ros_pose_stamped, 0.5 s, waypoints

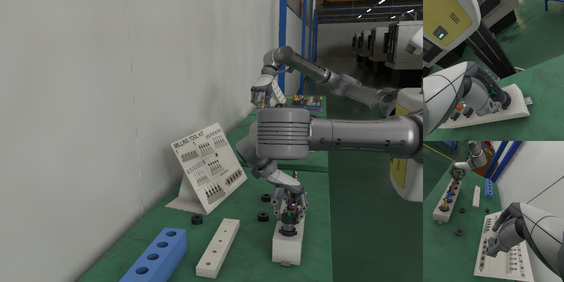R 588 -388 355, 0 0 -100, 40 92 0, 8, tips 17 34 123, 18 68 124, 7 47 80, -11 43 71. L 427 129 128, 1 -1 -100, 96 27 0, 34, tips 14 -25 134, 26 -76 135, 6 -76 135, -11 -45 62. Base. Camera 341 1155 627, 29 -92 -25, -96 -29 -2
right_pose: {position: {x: 0.5880, y: -0.3880, z: 0.3546}, orientation: {x: -0.204, y: -0.979, z: -0.001, w: 0.000}}
right_gripper: {position: 0.0078}
right_thumb: {thumb_x: 0.0168, thumb_y: 0.0335, thumb_z: 0.1226}
right_index: {index_x: 0.0181, index_y: 0.0683, index_z: 0.1240}
right_middle: {middle_x: 0.0072, middle_y: 0.0468, middle_z: 0.0800}
right_ring: {ring_x: -0.0105, ring_y: 0.0432, ring_z: 0.0710}
left_pose: {position: {x: 0.4267, y: 0.1288, z: 0.1284}, orientation: {x: 0.604, y: 0.797, z: -0.001, w: 0.004}}
left_gripper: {position: 0.0345}
left_thumb: {thumb_x: 0.0144, thumb_y: -0.0254, thumb_z: 0.1340}
left_index: {index_x: 0.0258, index_y: -0.0764, index_z: 0.1352}
left_middle: {middle_x: 0.0063, middle_y: -0.0757, middle_z: 0.1349}
left_ring: {ring_x: -0.0110, ring_y: -0.0446, ring_z: 0.0616}
base: {forward: 0.0000, left: 0.0000, turn_left: 0.000}

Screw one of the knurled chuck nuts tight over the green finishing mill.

right_pose: {position: {x: 0.5872, y: -0.3885, z: 0.3549}, orientation: {x: -0.204, y: -0.979, z: -0.001, w: 0.000}}
right_gripper: {position: 0.0079}
right_thumb: {thumb_x: 0.0173, thumb_y: 0.0334, thumb_z: 0.1226}
right_index: {index_x: 0.0176, index_y: 0.0685, index_z: 0.1239}
right_middle: {middle_x: 0.0071, middle_y: 0.0469, middle_z: 0.0799}
right_ring: {ring_x: -0.0105, ring_y: 0.0433, ring_z: 0.0708}
left_pose: {position: {x: 0.4251, y: 0.1286, z: 0.1290}, orientation: {x: 0.920, y: 0.391, z: 0.000, w: 0.000}}
left_gripper: {position: 0.0213}
left_thumb: {thumb_x: 0.0143, thumb_y: -0.0259, thumb_z: 0.1338}
left_index: {index_x: 0.0258, index_y: -0.0763, index_z: 0.1353}
left_middle: {middle_x: 0.0064, middle_y: -0.0756, middle_z: 0.1350}
left_ring: {ring_x: -0.0110, ring_y: -0.0455, ring_z: 0.0612}
base: {forward: -0.0001, left: 0.0000, turn_left: 0.000}
